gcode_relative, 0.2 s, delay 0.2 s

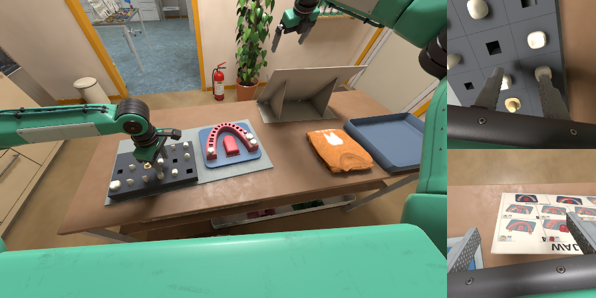R 821 -307 341, 42 -4 -91, 23 -96 15, 110. L 443 200 98, 1 -1 -100, -97 23 -1, 45. Base. Camera 131 -4 550, 62 -4 -78, -6 -100 0

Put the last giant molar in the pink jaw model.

T2 G91 G1 X-15.8 Y43.0 Z-2.5 A0.4 B0.4 C6.7 S45.2
